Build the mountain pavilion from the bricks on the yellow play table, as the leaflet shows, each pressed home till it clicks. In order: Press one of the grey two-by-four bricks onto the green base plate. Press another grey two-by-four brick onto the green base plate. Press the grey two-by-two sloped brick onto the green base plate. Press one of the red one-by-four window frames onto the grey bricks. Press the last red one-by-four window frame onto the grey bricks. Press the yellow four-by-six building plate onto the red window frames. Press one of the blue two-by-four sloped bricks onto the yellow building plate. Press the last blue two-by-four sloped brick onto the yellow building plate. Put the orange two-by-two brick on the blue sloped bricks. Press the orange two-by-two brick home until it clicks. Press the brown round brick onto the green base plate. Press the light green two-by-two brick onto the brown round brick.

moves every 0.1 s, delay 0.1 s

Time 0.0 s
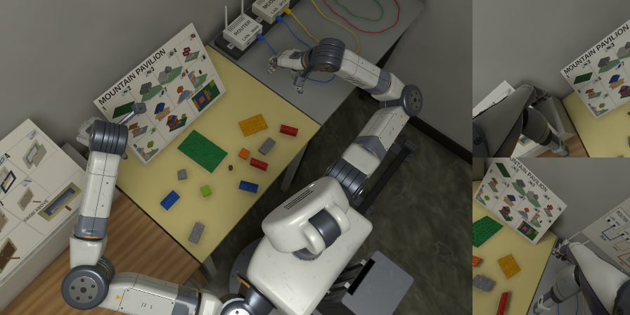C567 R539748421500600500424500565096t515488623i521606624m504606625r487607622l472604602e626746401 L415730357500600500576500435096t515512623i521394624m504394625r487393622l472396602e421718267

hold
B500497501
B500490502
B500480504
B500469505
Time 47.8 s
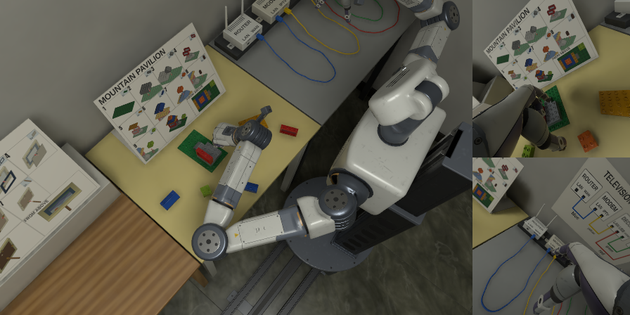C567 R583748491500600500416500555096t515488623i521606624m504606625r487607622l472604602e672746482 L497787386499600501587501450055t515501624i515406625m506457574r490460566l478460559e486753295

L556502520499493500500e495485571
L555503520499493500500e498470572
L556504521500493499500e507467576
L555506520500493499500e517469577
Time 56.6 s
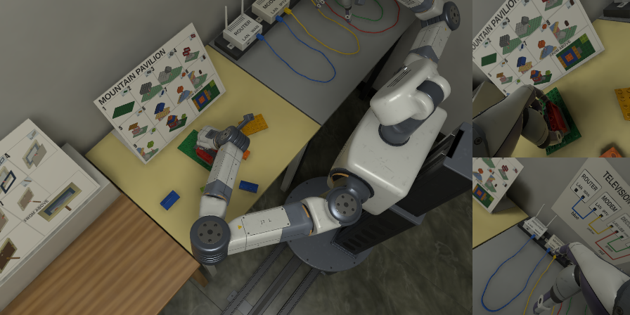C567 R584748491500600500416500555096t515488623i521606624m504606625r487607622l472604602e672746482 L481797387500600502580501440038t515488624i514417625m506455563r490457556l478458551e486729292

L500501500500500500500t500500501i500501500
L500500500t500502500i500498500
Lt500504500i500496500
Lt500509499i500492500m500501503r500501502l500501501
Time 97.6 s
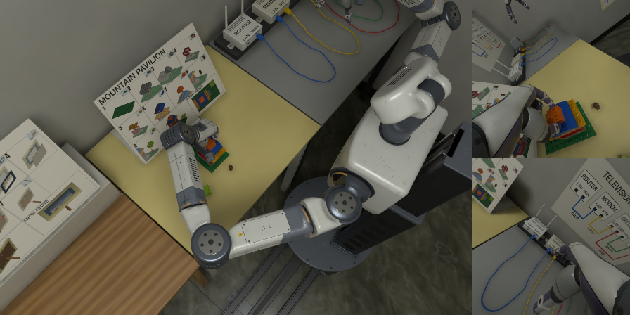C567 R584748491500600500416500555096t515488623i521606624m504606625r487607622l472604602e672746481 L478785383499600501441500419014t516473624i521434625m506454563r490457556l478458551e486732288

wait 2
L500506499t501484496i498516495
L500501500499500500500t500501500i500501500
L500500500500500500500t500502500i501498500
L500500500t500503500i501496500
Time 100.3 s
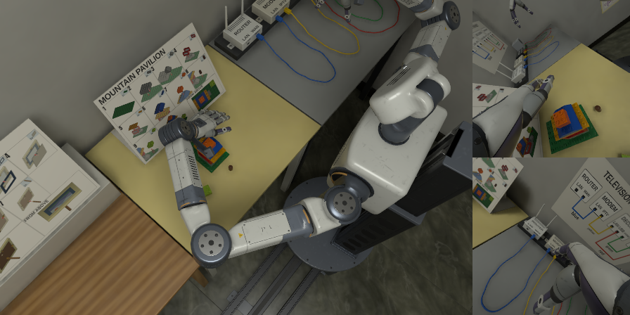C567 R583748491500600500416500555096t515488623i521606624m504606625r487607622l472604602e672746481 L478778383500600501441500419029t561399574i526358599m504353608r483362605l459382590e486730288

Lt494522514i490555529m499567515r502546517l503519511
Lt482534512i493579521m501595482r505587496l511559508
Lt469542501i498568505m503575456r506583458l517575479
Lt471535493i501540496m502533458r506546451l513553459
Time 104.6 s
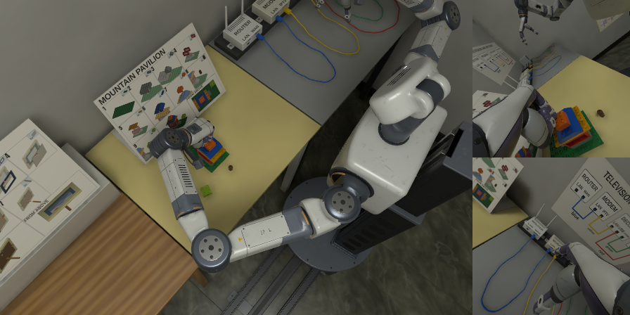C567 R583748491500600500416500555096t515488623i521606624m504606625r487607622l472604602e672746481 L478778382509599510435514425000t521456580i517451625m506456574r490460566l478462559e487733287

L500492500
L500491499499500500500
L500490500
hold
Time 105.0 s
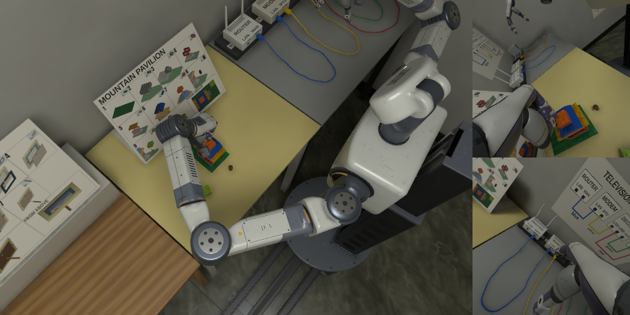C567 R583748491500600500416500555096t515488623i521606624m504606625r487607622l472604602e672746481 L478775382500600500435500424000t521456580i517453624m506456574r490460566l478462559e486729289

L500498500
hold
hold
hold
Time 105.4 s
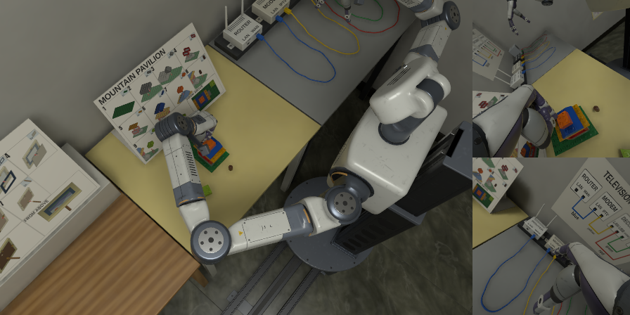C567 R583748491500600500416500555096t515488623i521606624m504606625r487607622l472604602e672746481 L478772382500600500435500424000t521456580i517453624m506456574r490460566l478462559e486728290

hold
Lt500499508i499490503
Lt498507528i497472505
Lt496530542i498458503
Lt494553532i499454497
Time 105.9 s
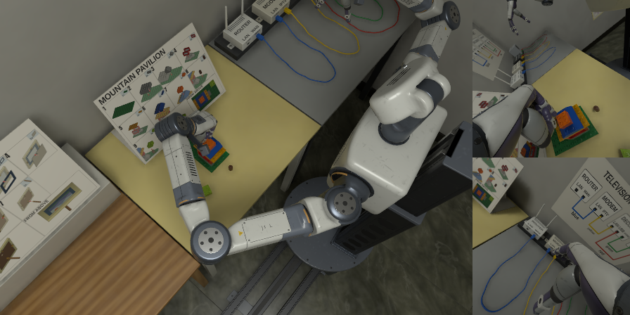C567 R583748491500600500416500555096t515488623i521606624m504606625r487607622l472604602e672746481 L478772382500600500435500424000t521456592i516441627m506456574r490460566l478462559e486728290

Lt496547514l501499500
Lt498526500i500483496
Lt500509498
hold
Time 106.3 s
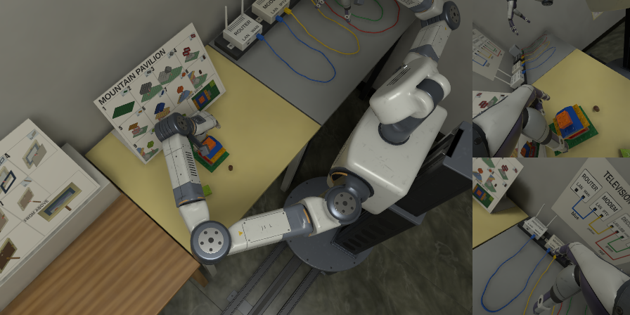C567 R583748491500600500416500555096t515488623i521606624m504606625r487607622l472604602e672746481 L478772382500600500435500424067t515509624i515397625m506456574r490460566l478461559e486728290

Lt500492501i500505502
L503503498501502501500t500489501i500516502
L508507495502503503500t500486500i500515501
L516512489504506505500t500489500i500511500e506502481
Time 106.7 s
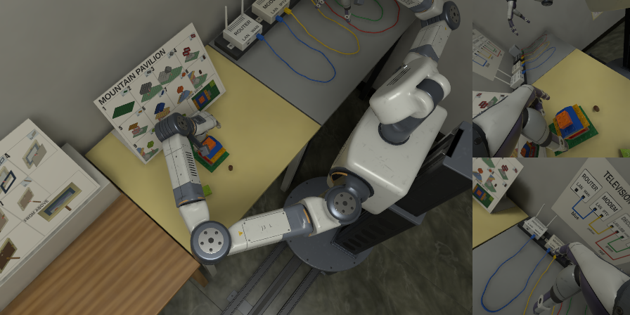C567 R583748491500600500416500555096t515488623i521606624m504606625r487607622l472604602e672746481 L478773382500600501434500424060t515504625i515402626m506456574r490460566l479461559e486729289

L523517483507509506500t500488500i500509500
L529524479509511508500t500486500i500511500
L531531478510512508500t500488500i500510500
L527535480509510507500t500490500i500511500
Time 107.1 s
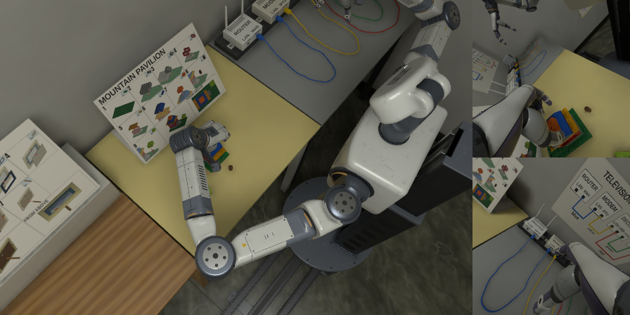C567 R583748491500600500416500555096t515488623i521606624m504606625r487607622l472604602e672746481 L487780376491599510426500433036t515488625i515418626m506456574r490460566l479461559e490731279

L521536484507508505500t500499500i500504500
L513533491504505503500t500490498i501513497m500500498r500500498l500500499
L507528495502503501500t500497500i500503500m500500501r500501500l500500501e503505494
L503521498t500499500i500502500m500500501r500501500l500500501
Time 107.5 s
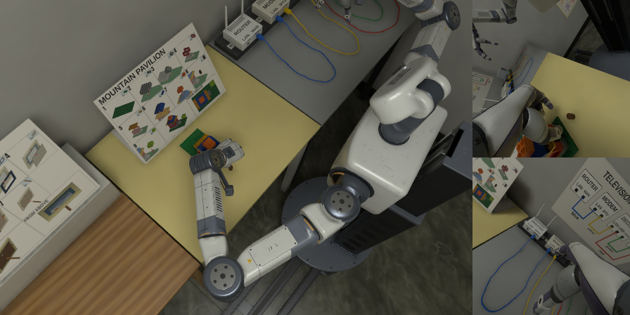C567 R583748491500600500416500555096t515488623i521606624m504606625r487607622l472604602e672746481 L496794370484596521419500442022t515479624i515429625m506457574r490460566l479461559e495738269

L501514499501501500500t501491498i501510498m500500499r500500499l500500499
L500508499t500501500i500499500m500499500r500499500l501500500
L500504499
Lt499505501m500500501r500500501l500500501
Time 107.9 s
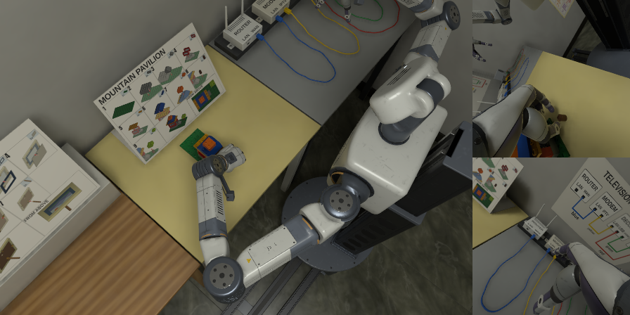C567 R583748491500600500416500555096t515488623i521606624m504606625r487607622l472604602e672746481 L497801369485596523418500443011t516472623i516436624m506456573r490460565l479461559e495739269

hold
hold
L500505500
L499511500t500495500i499504500
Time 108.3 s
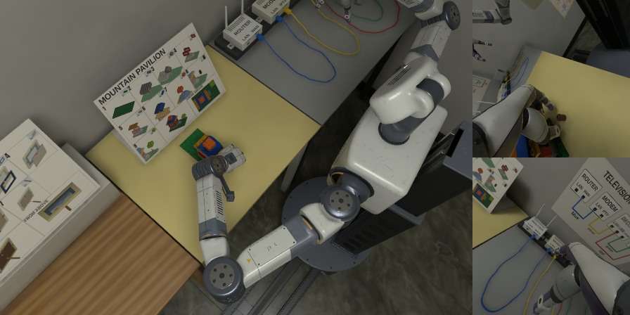C567 R583748491500600500416500555096t515488623i521606624m504606625r487607622l472604602e672746481 L497802369485596523418500443019t515477624i516430625m506456574r490460566l478461560e495739269

L499512500
L500510500i500505500
L500506500t500496500i500505500
L500503500i501505500
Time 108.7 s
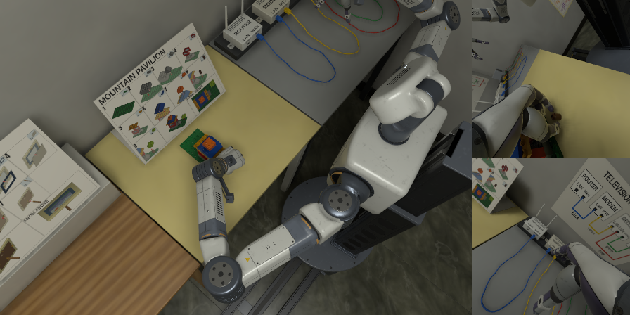C567 R583748491500600500416500555096t515488623i521606624m504606625r487607622l472604602e672746481 L497806369485596523418500443012t515472624i515434625m506457574r490460566l478461560e495740270

Lt500497500i501505500
Lt500497500i501505500
Lt500497500i500505500
Lt500496500i500505500
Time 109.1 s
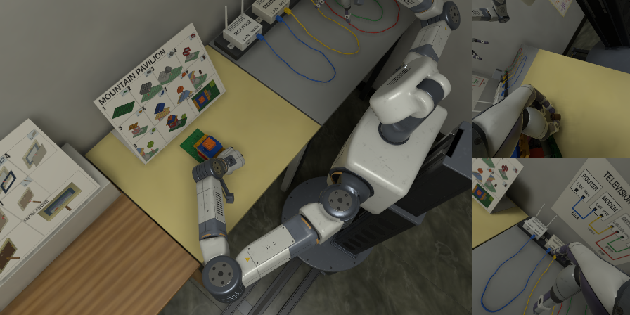C567 R583748491500600500416500555096t515488623i521606624m504606625r487607622l472604602e672746481 L497807369485596523418500443006t515469624i516440626m506456574r490460566l478461560e495741270

Lt500495499i500506498r500500499l501500499
Lt501489496i502511495m500500497r500500497l501500497
Lt502483494i503516493
Lm500500497r500500497l501500497
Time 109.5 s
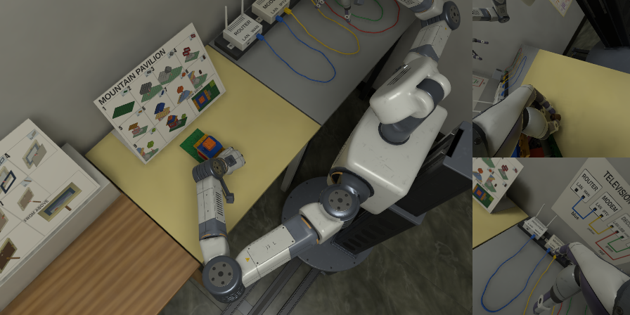C567 R583748491500600500416500555096t515488623i521606624m504606625r487607622l472604602e672746481 L497807369485596523418500443004t515468624i516442625m506456573r490460564l479461558e495741270

Lm500500497r500500497
Lm500500497r500500497l500500498
L500499500m500500497r500500497l500500498
L500493500
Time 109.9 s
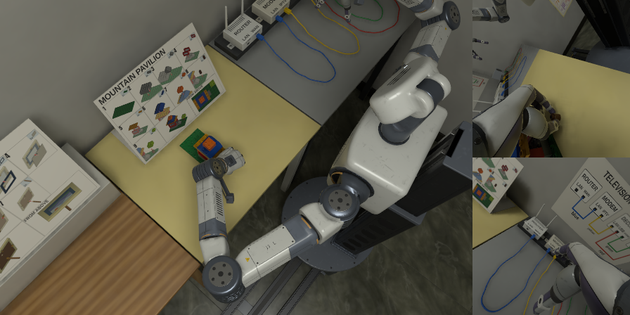C567 R583748491500600500416500555096t515488623i521606624m504606625r487607622l472604602e672746481 L497807369485596523418500443004t515467624i516442625m506456569r490460561l479461556e495741270

L500484500m500500497r500499497l500499498
L499469501500499500500
L497456503500498500500
Re500500500 L492447505500497500500m500500497r499499499l500499498e500483500
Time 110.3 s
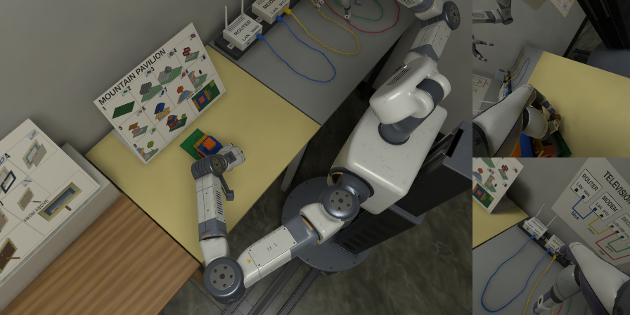C567 R583748491500600500416500555096t515488623i521606624m504606625r487607622l472604602e672746481 L496797370485596523418500443004t515467624i516442625m506456566r490459558l479460553e495739269

L486445508500495500500e498480503
L476449515501491500500
L468460521501487500500m500499499r500499499l500499499
L459481526502484500500
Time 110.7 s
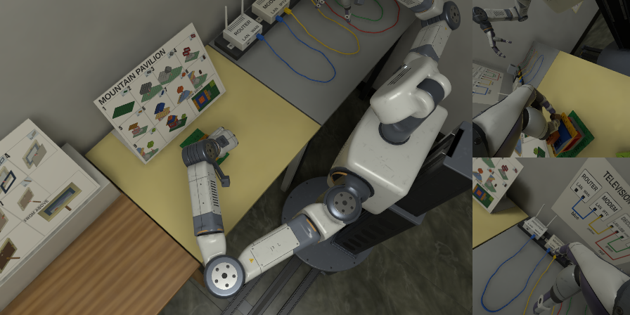C567 R583748491500600500416500555096t515488623i521606624m504606625r487607622l472604602e672746481 L489775374482596522424501435004t515467624i516442625m507456563r490459557l478459551e495732270

L454500528502481501500
L454520528502481501500
L458533525502483501500e490505523
L465543521501486501500
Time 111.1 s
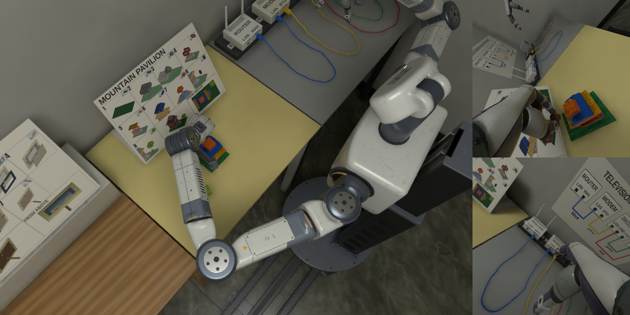C567 R583748491500600500416500555096t515488623i521606624m504606625r487607622l472604602e672746481 L470777385477595519444502417004t515467624i516442625m507455563r490458556l478458551e490731279

L473546517501489502500
L483544511501493502500
L490540505501496501500
L495530502501498501500
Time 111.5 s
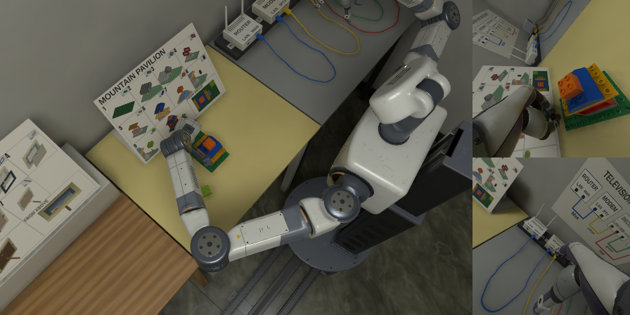C567 R583748491500600500416500555096t515488623i521606624m504606625r487607622l472604602e672746481 L459795391473595516456503410004t515467624i516442625m507455563r490458556l478458551e487736287

L498521501
L500511500
hold
hold
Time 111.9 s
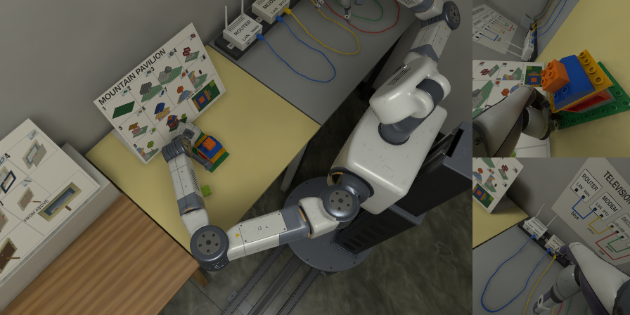C567 R583748491500600500416500555096t515488623i521606624m504606625r487607622l472604602e672746481 L458802392472595516457503410004t515467624i516442625m507455563r490458556l478458551e486741289

L500503500499500499500
L500505501e498498506
L500505501499500499500
L500503501
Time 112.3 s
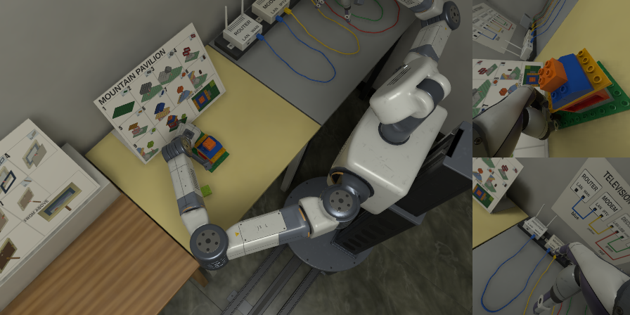C567 R583748491500600500416500555096t515488623i521606624m504606625r487607622l472604602e672746481 L458804392473595515457503410004t515467624i516442625m507455563r490458556l478458551e486740289

hold
hold
hold
L501501500
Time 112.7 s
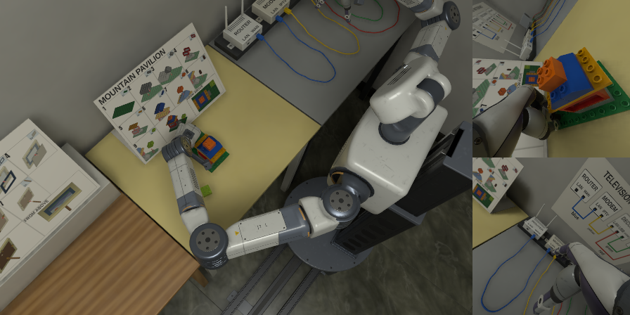C567 R583748491500600500416500555096t515488623i521606624m504606625r487607622l472604602e672746481 L458804392474595515457502410004t515467624i516442625m507455563r490458556l478458551e486740290

L502502500
hold
L500501500
hold
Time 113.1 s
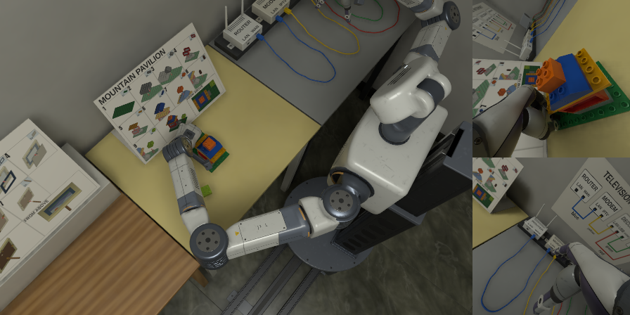C567 R583748491500600500416500555096t515488623i521606624m504606625r487607622l472604602e672746481 L459804392473595515457502410004t515467624i516442625m507455563r490458556l478458551e486740290

hold
hold
L500505500t502480493i503518493r500499500
L500508500i503519493
Lt503479493
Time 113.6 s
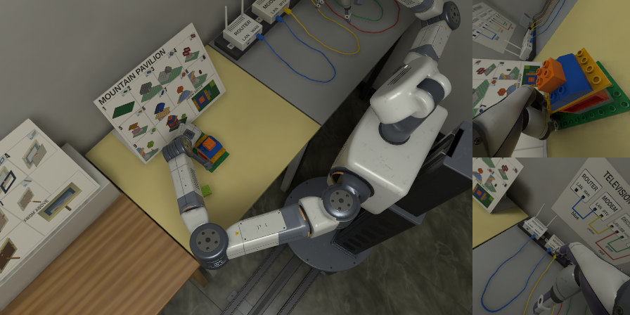C567 R583748491500600500416500555096t515488623i521606624m504606625r487607622l472604602e672746481 L459805392473595515457503410004t515467624i516442625m507455563r490458556l478458551e486740290

L499507500
Lt505480493
hold
hold
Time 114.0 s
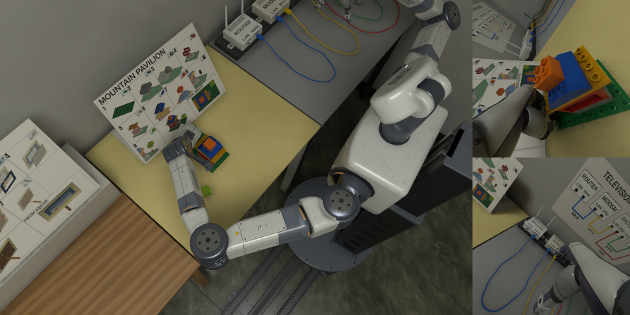C567 R583748491500600500416500555096t515488623i521606624m504606625r487607622l472604602e672746481 L459805392473595516457503410003t513467624i516442625m507455563r490457556l478458551e486741290

L500502500t504484495i503514495
L500500500t501495499i501505499
Lt500501500i500499500
Lt500503500i499497500
Lt500505500i499495500
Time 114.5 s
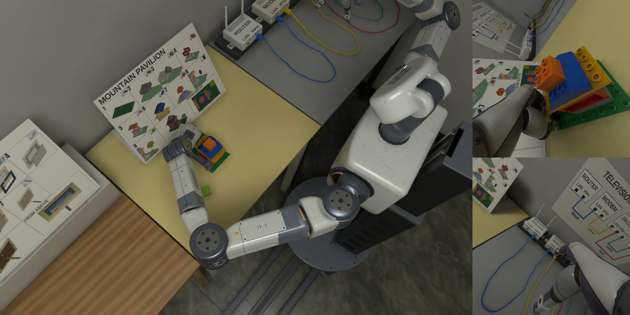C567 R583748491500600500416500555096t515488623i521606624m504606625r487607622l472604602e672746481 L459805392474595515457502410005t513468624i516441626m507455563r490457556l478458551e486741290

Lt501506500i499492500m500502503r500501502l500502503
Lt501503500i499492499m500501504r500502506
L499499500m500501508r500501504l501502506
L500493500t501499500i500499500l501500504
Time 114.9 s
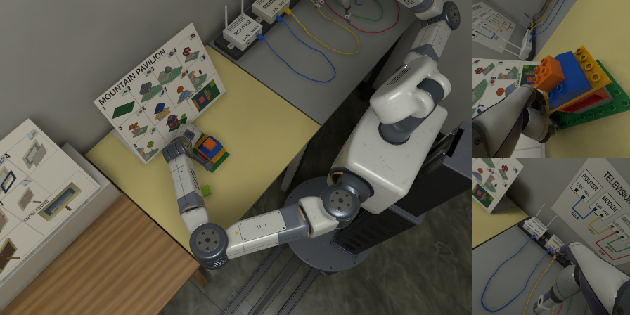C567 R583748491500600500416500555096t515488623i521606624m504606625r487607622l472604602e672746481 L459805392474595515457502410014t514474624i515434625m507456565r490458559l478460553e486741290

L500486500i500501501m500500503r500500502l501500502
L500485500m500500502l500500502
L500487501t500496500i500505500m499500503r500501505l500501503
L499493501498499499500i500506500
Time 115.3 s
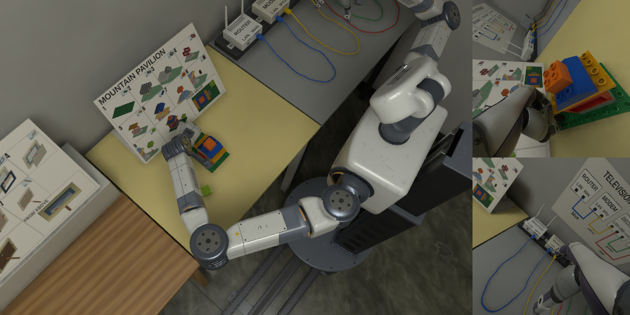C567 R583748491500600500416500555096t515488623i521606624m504606625r487607622l472604602e672746481 L459801392474595515457502410014t515473624i515432626m507457571r490459562l479460557e486739289

L499498500496499499500i500506500
L499500500t500497500i500506500
Lt500497501i501506500
Lt500497501i501506500
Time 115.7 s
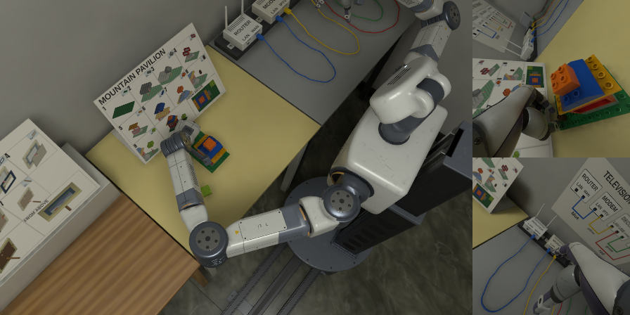C567 R583748491500600500416500555096t515488623i521606624m504606625r487607622l472604602e672746481 L459799392474596512458500409007t515469624i515438626m506457574r490460566l478461560e486738290

Lt500496500i501506500
L500502500t500494499i501506499
L500504500t500494499
L500508500t500495500
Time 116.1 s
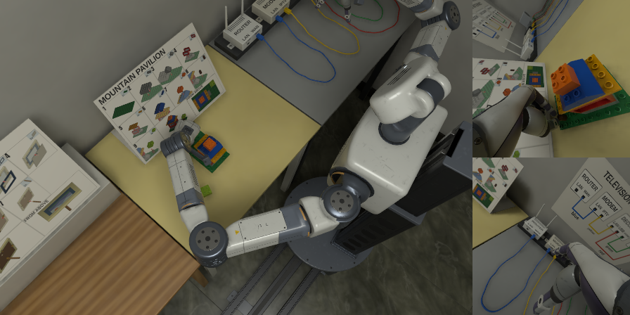C567 R583748491500600500416500555096t515488623i521606624m504606625r487607622l472604602e672746481 L458800392474596512458500409000t515464624i517447626m506457574r490460566l478461560e486738290

L500509500t500496500i500501500
L500507500t500496500
Lt501493497i501506498r500500499l501500499
Lm501500498r500500498l501500498
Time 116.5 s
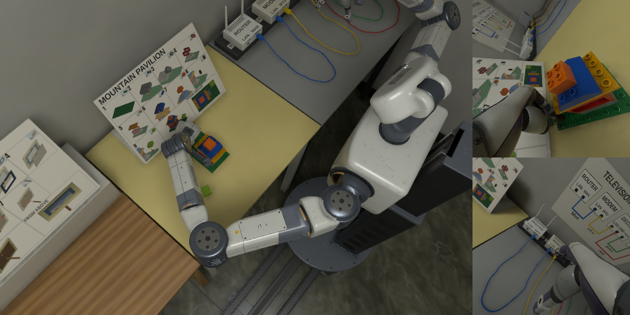C567 R583748491500600500416500555096t515488623i521606624m504606625r487607622l472604602e672746481 L458801392474596512458500409000t515461625i517449625m506457574r490460566l478461560e485739291

L500505499499500499500t501490497i501508497r500500497
L500505499t501489497i501509497m500500497r500500497l500499498
Lt502488497i502510497m500500497
Lt502487496i502511496r500499498l500499498
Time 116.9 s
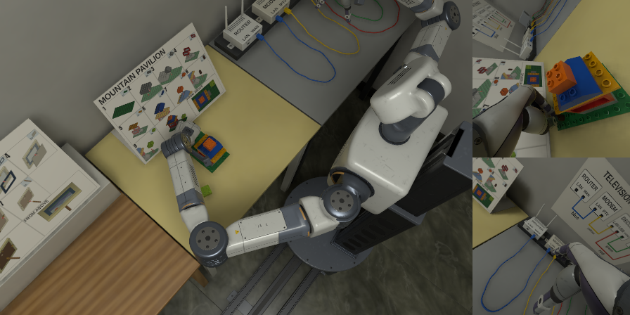C567 R583748491500600500416500555096t515488623i521606624m504606625r487607622l472604602e672746481 L458801392474596512458500409000t514460624i517450625m506457571r490460563l479461557e485739291

Li502510496m500500498r500499498
Lt501496499i500499500m500500501r499500500l500501500
Lm500500503r500501502l500501502
Li499498501r500501503l500501503
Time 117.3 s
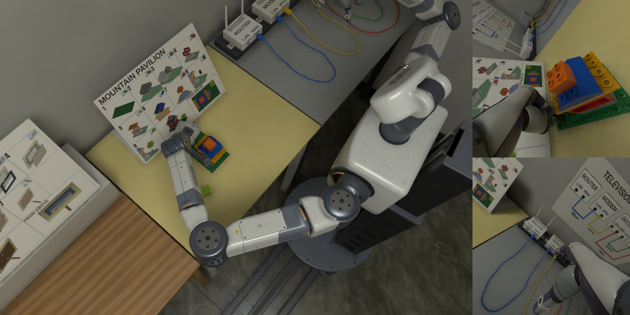C567 R583748491500600500416500555096t515488623i521606624m504606625r487607622l472604602e672746481 L458802392474596512458500409000t514461625i517451625m506457570r490459562l479460556e485739291

L500503499m500500503r500500503
L500501499
L500500500t502483495i502512495m500499500r500499500
L500499500t503480493i503516493m500500497r500500497l501499498
